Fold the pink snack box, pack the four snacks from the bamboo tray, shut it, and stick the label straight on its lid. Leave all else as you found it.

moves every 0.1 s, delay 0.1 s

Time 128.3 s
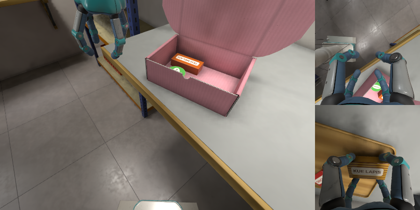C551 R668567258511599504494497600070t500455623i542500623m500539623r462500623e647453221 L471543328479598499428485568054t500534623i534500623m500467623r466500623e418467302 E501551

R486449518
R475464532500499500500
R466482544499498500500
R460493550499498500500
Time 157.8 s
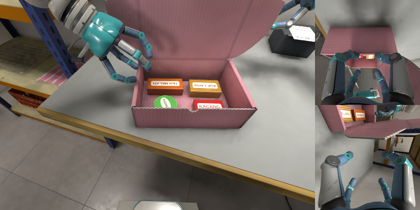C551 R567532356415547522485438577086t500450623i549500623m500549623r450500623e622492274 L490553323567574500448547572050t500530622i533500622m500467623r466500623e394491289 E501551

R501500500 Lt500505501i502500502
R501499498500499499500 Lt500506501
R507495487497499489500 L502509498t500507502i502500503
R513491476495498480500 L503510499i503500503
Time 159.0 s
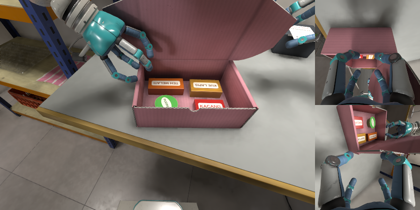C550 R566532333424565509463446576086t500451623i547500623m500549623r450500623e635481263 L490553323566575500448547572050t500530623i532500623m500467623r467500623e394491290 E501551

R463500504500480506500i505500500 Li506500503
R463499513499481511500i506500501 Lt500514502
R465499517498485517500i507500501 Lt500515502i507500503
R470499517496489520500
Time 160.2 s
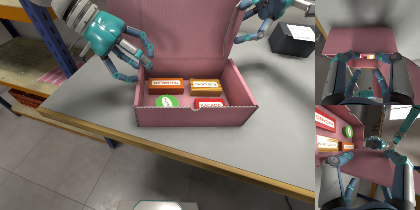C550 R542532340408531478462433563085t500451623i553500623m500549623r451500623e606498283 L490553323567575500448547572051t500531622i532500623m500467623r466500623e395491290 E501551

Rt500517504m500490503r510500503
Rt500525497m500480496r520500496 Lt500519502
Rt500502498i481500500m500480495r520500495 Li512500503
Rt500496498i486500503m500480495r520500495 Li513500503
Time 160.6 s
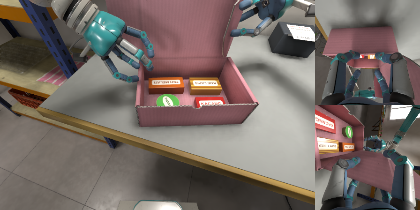C550 R542532340408532478462433563048t500472625i554500623m500533624r467500623e606498283 L490553323567574500448547572052t500532622i531500623m500467623r466500623e395491290 E501551

R500500501500500501500t500508499i484500501m500481493r518500494
Rt500516502i480500497m500482492r516500494 Li514500502
Ri480500496m500482491r517500491
Ri485500497m500483490r516500490 Li515500502
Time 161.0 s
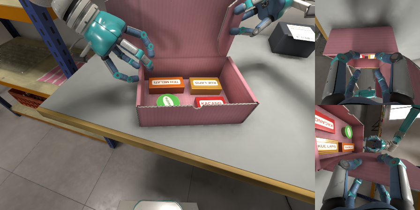C551 R542532340407531478462433564027t500475626i533500624m500515617r486500618e606499283 L491553323567574500448547572052t500532622i531500623m500467623r466500623e395491290 E501551

Rm500484489r516500489
Ri494500499m500486489r515500488 Lt500519503i516500502
Ri492500497m500488492r514500490
Ri490500496m500488494r512500493 Li517500502
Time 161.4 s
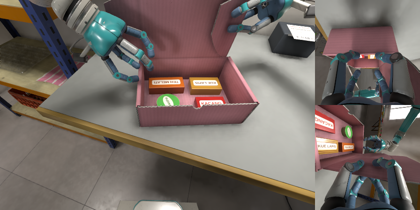C551 R542532340407531478462432563012t500480627i524500622m500506612r494500613e606499283 L491553323567574500448547572052t500532622i532500623m500467623r466500623e395491290 E501551

Ri490500495m500489495r512500494
Rt500490499i503500497m500498503r501500503
Rt500482499i513500501m500518508r482500508 Li518500502
Ri515500502m500518508r482500508
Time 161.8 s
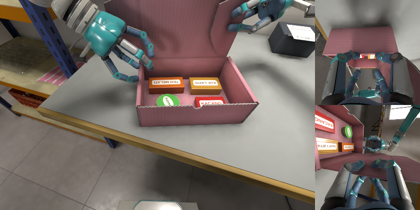C550 R542532340407531478462432563015t500478626i521500619m500507615r493500616e606499283 L491553323567574500448547571052t500532622i532500623m500467623r466500623e395491290 E501551

Rt500477499i519500504m500519508r482500507 Li519500502
Rt500474497i520500502m500520505r483500504
Rt500480498i521500501m500520504r484500502 Li520500502
Ri519500499m500516501r485500501
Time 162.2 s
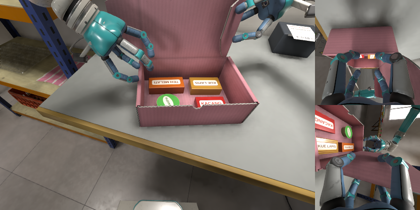C550 R542532340407531478462432563065t500450625i542500623m500529624r473500624e606499283 L491553323567574500448547572052t500532622i532500623m500467623r466500623e395491290 E501551

Rt500497500i515500497m500514499r486500500
Ri510500496m500511498r486500499 Li521500501
Ri503500496
Ri497500498 Li522500501
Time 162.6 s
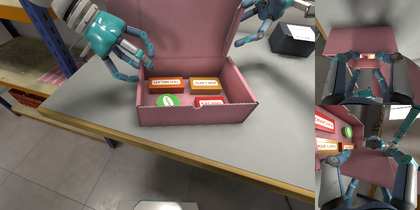C550 R542532340407531478462432563088t500444624i559500620m500545624r456500624e606499283 L491553323567574500448547571052t500532622i532500623m500467623r466500623e395491290 E501551

Ri496500499
Lt500518503
Li522500501
Li523500501
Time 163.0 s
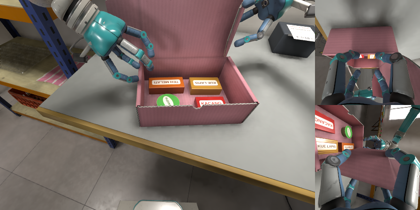C550 R542532340407531478462432563091t500444624i557500618m500548624r452500623e606499283 L491553323567574501448547571052t500532622i532500623m500467623r466500623e395491290 E501551

R500500502
hold
Li523500501
hold
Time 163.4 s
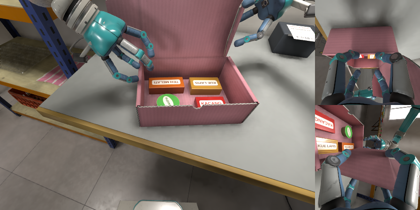C550 R542532340407531478462432563091t500444624i557500618m500548623r452500623e606499283 L491553323567574501448547571052t500532622i533500623m500467623r466500623e395491290 E501551

Li524500501
hold
R507500500501499494500 L500510499
R518500497503498484500e519480498 L502509500
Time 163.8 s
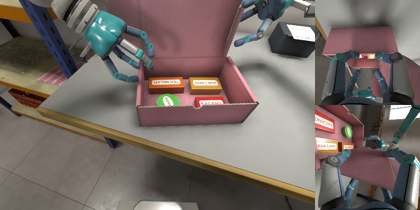C550 R542532340408531478462433563091t500444624i557500618m500548623r452500623e606499283 L491553323567574501448547571052t500532622i533500623m500467623r466500623e394491290 E501551

R529499494505503477500e537471488 L503509500i524500501
R537498489505512474500i499500500e551467475 L503509499
R547494492503517480500i499500499e549470468 Li514500501
R558489501501518491500t500504500e537478471 Lt500518503i488500500
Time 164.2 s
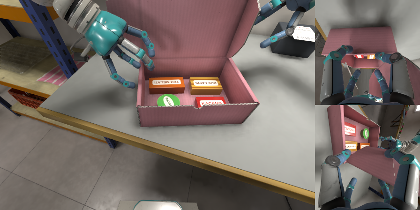C551 R556532337422561490448444564091t500444624i556500618m500548623r452500623e620488278 L491553324566575501447546571052t500532622i553500624m500467623r466500623e395491290 E501551

R547490507500514498500t500506500 Li481500499
R523494505t500506499 Lt500517503i482500499
Rt500505499 Li489500499
Lt500508502i497500499m500502500r502500500
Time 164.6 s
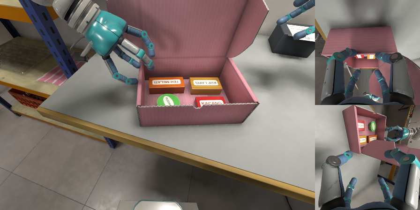C551 R571529338424564502456446572085t500450624i555500618m500548623r452500623e631481269 L491553324566575501447546572052t500532622i540500624m500467623r466500623e395490290 E501551

Lt500498500i492500498m500507498r508500498
Lt500496500i490500498m500509498r509500498
R498495505501500499500t500499500i495500506m500502500r498500500 L502506497t500497500
R493479520504499494500 L500500497t500501501i493500499m500503499r503500499
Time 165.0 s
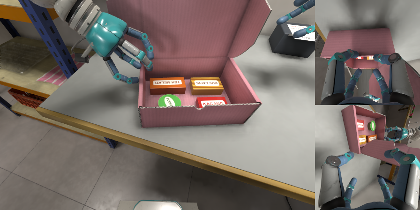C551 R571529339424565502456446572083t500452623i555500618m500548623r452500623e630481268 L491554324566575501447546572039t500525620i534500622m500473621r473500622e395491290 E501551

R486463536507499488500i495500505 L499494498t500502502i497500500m500502500r502500500
R478455542508500481500 L499488498t500502502i499500500m500499501r500500501
R472456537509501474500 L500484498500499499500t500507502i503500501m500491502r492500502
R466462526509502466500e462450532 L501489498500497500500t500507501e497495500
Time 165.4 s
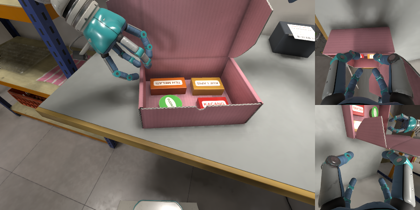C551 R564514353439579508445450566086t500451623i550500623m500550624r450500623e623473278 L491551323567574500448547571039t500527622i531500622m500475621r475500622e395490290 E501551

R471474514507502470500 L501495498500496500500e499496501
R485487505504502484500 Le500497501
Lr498500500
hold
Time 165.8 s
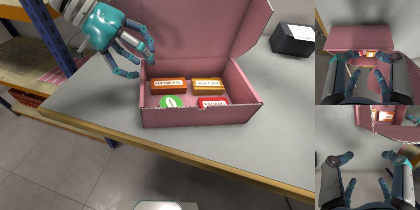C551 R556506359469593517432466565086t500451623i550500623m500550623r450500623e611457288 L491550323567574502445547569054t500533623i533500623m500467623r467500623e394488290 E501551

hold
hold
R486490502503500486500 L504499497500498500500
R471483505506501473500 L508499495500497500500
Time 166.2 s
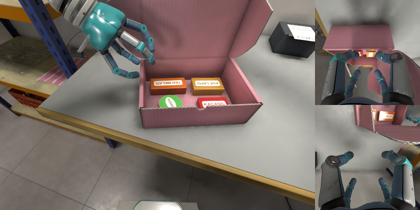C551 R556506359470594517432467565086t500451623i550500623m500550623r450500623e610457288 L491550323567574503445547569054t500534623i534500623m500466623r466500623e394488290 E501551

R455482503507501476500 L505501495
R449490499504501487500 L501504497500499500500
R449496496501500495500 L502505499
R447498494e457496509 L501506500
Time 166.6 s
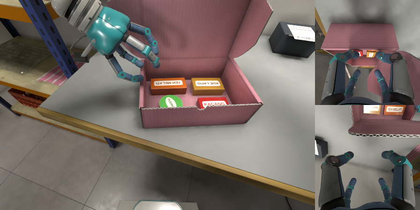C551 R538501361498597524425483564086t500451623i550500623m500550623r450500623e592449295 L493551322567574504443547567054t500534623i534500623m500466623r466500623e395489291 E501551

R444498494 L500509500
R448498494501500500500 L501511498
R469499496 L501510497
R490499499 Lt500504501
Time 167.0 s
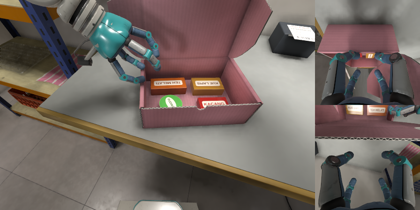C551 R516501359499597524425483564086t500451623i550500623m500550623r450500623e573449299 L494553322567574505443547568051t500530622i531500622m500466623r466500623e396490291 E501551

L500509498t500505502i504500502
Lt500506502i505500502
L500509497499500500500t500507502i506500502
Lt500508502i507500502
Lt500509503i507500503
Li508500503
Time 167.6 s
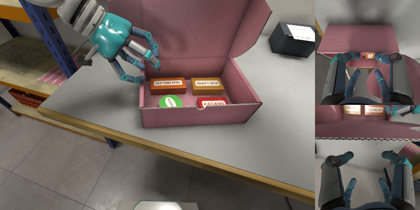C551 R515501359498597524425483564086t500451623i550500623m500550623r450500623e571449299 L494553322567574505443547568050t500530622i530500622m500466623r466500623e396490291 E501551

Lt500510503i509500503
R501499500 Lt500511503
Lt500512503i510500503
Li511500503
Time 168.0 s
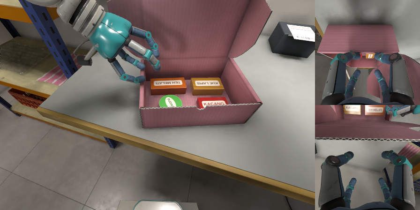C551 R515501359498597524425483564086t500451623i550500623m500550623r450500623e571449299 L494553322567574505443547568050t500530622i530500622m500466623r466500623e396490291 E501551

R500499500 Lt500513503i512500503
Lt500514502
R501499486499500500500 L501509498t500515502i513500502
R503499461497500500500 L502509499i514500502
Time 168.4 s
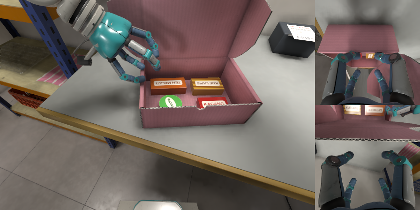C551 R515501358498597524425483564086t500451623i550500623m500550623r450500623e571449299 L494553322567574505443547568051t500530622i530500623m500466623r466500623e396490291 E501551

R505501444496501500500e531489495 L503509500t500516502i515500502
R505505444494501500500e525491495 Lt500516503i515500502
R504509453492500499500
R502513467491499499500 L500510499t500515502i514500502
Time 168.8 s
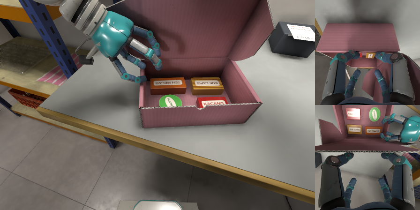C551 R516502336499598518426487565086t500451623i548500623m500550623r450500623e582445297 L495553323567574505443547568053t500533623i532500623m500466623r467500623e397490291 E501551

R501517477490499499500 Li515500502
R501522482489500500500t500498500i504500500 Lt500514502r494500500
R500526486489500500500t500497500 Lr491500500
R500529491487500499500t500496500i506500500 Li516500502r489500501
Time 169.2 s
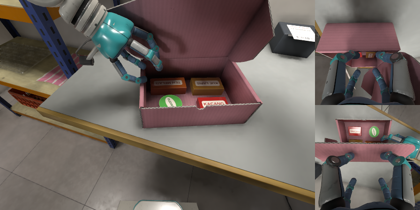C550 R517510327499600505425496566084t500453623i546500623m500550623r450500623e585449298 L495553322567574506443546569054t500534623i532500623m500466623r474500623e397490291 E501551

R500531497486499499500t500496500 Lt500513502r487500501
R500531503486499499500t500499500i507500500 Lr487500500
R500528506487500499500i507500500 Li517500502r489500500
R500523507491500499500t500501500 Lt500512502
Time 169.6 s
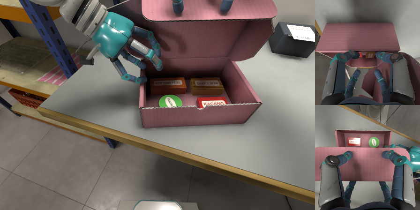C550 R517521325500599485425510565087t500449623i552500623m500550623r450500623e581458299 L495553323567574506443546568054t500534623i533500623m500466623r465500623e397490291 E501551

R500518506495500499500i501500500m500499500 Lr494500500
R500511504m500501500
R500506502499499500500t500505500i493500500m500494500r506500500 Li517500502r495500500
Rt500508500i489500500m500490499r510500499 Lr496500500
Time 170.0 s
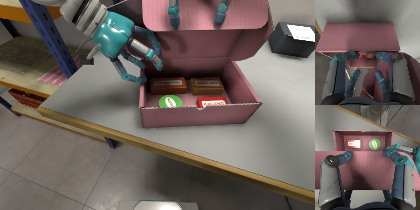C550 R517526327501598478425516565089t500449623i554500623m500551623r449500623e577464300 L495553323567574505443546568054t500534623i533500623m500466623r463500623e397490292 E501551

Rt500507500m500490500r510500500 Lt500511502i518500502r497500500
Ri493500500m500490500
Ri496500500m500491500 Lr498500499
Lr499500499
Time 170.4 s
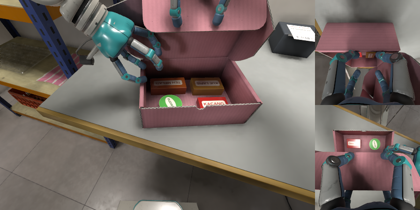C551 R517527327501598478425516564083t500453623i547500623m500549623r452500623e577464300 L495553323567574505443546568054t500534623i533500623m500466623r463500623e397490291 E501551

Rt500503500i499500500m500493500r506500500 L498509499t500510502r499500500
R500503500t500501500i501500500m499495500r504501500 L487500491499501503500r499500500
R500505500i502501500m499497500r502501500 L471488482500502506500i519500501
Rt500499500i502501500m499499500r500501500 L454486480503503511500r501500500
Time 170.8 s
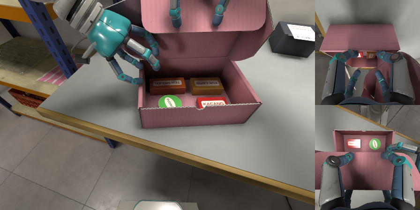C551 R517527326501597478425516564081t500453623i548500623m500548623r454500623e576464299 L491551320564576504442545568059t500539624i540500625m500466623r464500623e395489291 E501551

Ri502500500m499501500 L447487487506505516500t500496499i496500499r502500500e471465490
R500501500500500500500i502500500r499500500 L447489499505506518500t500492499i487500499
Ri502500500r499500500 L451485513505506517500t500491498i485500499r502500500
Rt500499500m500501500 L463478528503504511500t500495499
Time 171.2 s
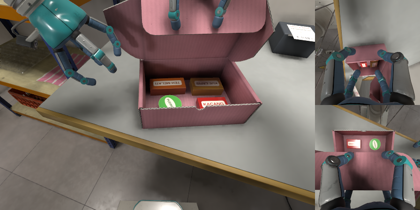C551 R517528326502597477425516564083t500452623i550500623m500548623r453500623e576464300 L469546317546588506439526575058t500537624i541500624m500466623r465500623e383476287 E501551

Rr499500500 L480472540501502505500
Rm500502500 L509474536
Rr499500500 L534481522
Ri501500500 L530492497501500500500
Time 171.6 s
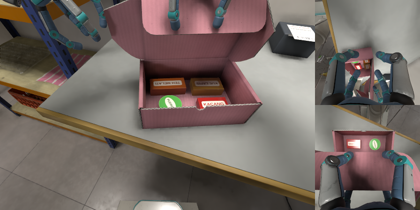C551 R517528326502597477425516564085t500451623i551500623m500549623r452500623e576464300 L466536331540591507440521577055t500534623i535500623m500466623r466500623e384469288 E501551

L508503475501501499500e495497497
L498510463502502497500
L505511462503504494500
L516509467502505494500
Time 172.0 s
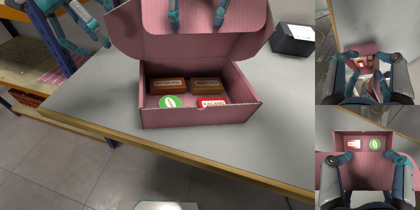C551 R517528326502597477425517564087t500450623i552500623m500550623r451500623e576464300 L471538322543590508442520579054t500534623i534500623m500466623r464500623e386468289 E501551

L523505475502505494500r503500500
L529501486502505494500r504500500
L531497495502505495500
L523495500
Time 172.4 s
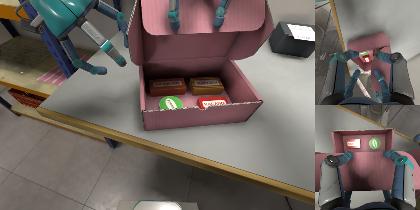C551 R517528326502597477425516564086t500450623i553500623m500550623r451500623e576464300 L481540314551586507450523583054t500534623i534500623m500466623r468500623e386473289 E501551

L511496501501501499500
Lr497500501
Lr495500501
R500500499501500500500 L501499499r494500501
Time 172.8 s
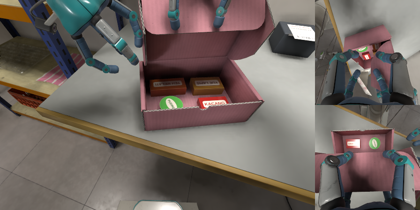C551 R517528327502597477425516564086t500450623i552500623m500550623r451500623e576464300 L485539314552585507451523584054t500534623i534500623m500466623r471500623e390474291 E501551

R501505492508498501500e511494499 L501502492500498500500r494500501
R502512482517496501500 L501507484500496500500r493500501
R503516476523497502500 L502513480501497500500r493500500
R503518475526499503500 L501516482500498500500
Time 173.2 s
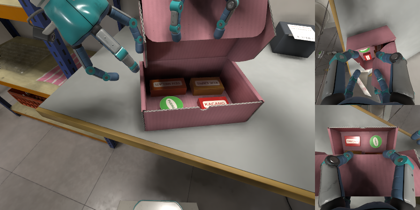C551 R517531323501600493423505563087t500450623i552500623m500550623r450500623e581462299 L485542310552585509448523582054t500534623i534500623m500466623r468500623e389476291 E501551

R504521476526499503500 L487510491497495501500
R503523477525499503500 L470500501492490502500
R503526480526500503500 L474493511486484502500r498500500
R502529482527500503500 L491490520482479503500r502500500
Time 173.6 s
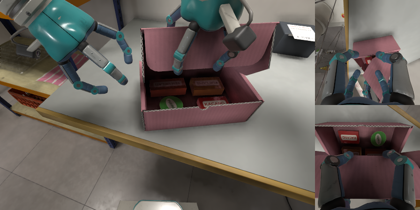C551 R518539314497595531422478559088t500450623i552500623m500551623r450500623e587462298 L477545307550586508439528574054t500534623i534500623m500466623r463500623e385478287 E501551

R502530486528500503500 L503490525480476504500r503500500
R501530489528499504500 L505490525480476504500
R500520492519499503500i499500501m500498501r502501501 L503492516486484502500
R499508496508500502500i498500501r502501501
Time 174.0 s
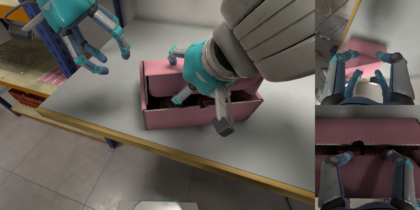C551 R519551310493576565424454546089t500449623i552500623m500551623r449500623e583476298 L478541317545589500418541540054t500534623i534500623m500466623r466500623e388475290 E501551

Rt500504500i496500500m500494500r506501500 L500499500499499500500e503497502
Rt500507500i491500500m500489500r511501500
Rr511501500
Rr511501500
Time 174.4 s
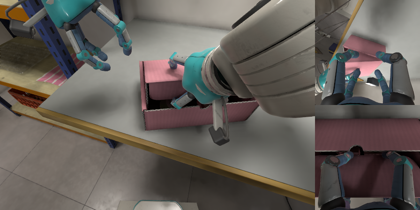C551 R519552310493573568425452544085t500451623i550500623m500549623r450500623e582480297 L478541318545590498417542537054t500534623i534500623m500466623r466500623e390474291 E501551

Rm499492500r509501500
Rm499493500r508501500 L500498499
R500499498498500499500t500501500i499501500m499496500r505501500 L500498500499499500500
R501494495486499498500t500500501i501501500m499497500r504502500e505483502 L501495509492490501500
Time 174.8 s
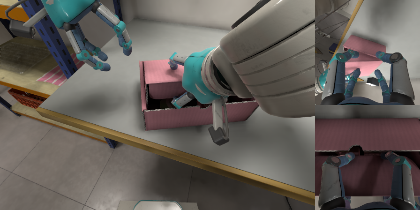C551 R519552310493573568424452544081t500454623i547500623m500548623r452500623e582480297 L478541318545589498417542537054t500534623i534500623m500466623r466500623e390474291 E501551

R502488493472499496500t500499500i502501500m499498500r502502500 L503492517485481502500
R502486494466499496500t500499500i503501500m499499500r501501500 L503493514488484502500
R500490496466499496500t500499500i502501500m499499500r501501500
R500494497467500496500i502501500m499499500r501501500 L500498500
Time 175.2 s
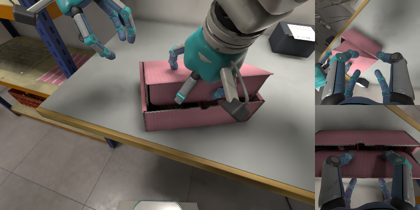C551 R519548307496594535422475557086t500451623i550500624m500550623r451500623e586469298 L479539323543590494411544513054t500534623i534500623m500466623r466500623e393473293 E501551

R500497497469500496500i501501500m499499500r501501500
R500503498472500497500t500503500i498501500m499495500r504501500
R500508498476500497500t500508500i491501500m499490500r510501500
R500512497485500498500t500512499i485501499m499484499r517501499
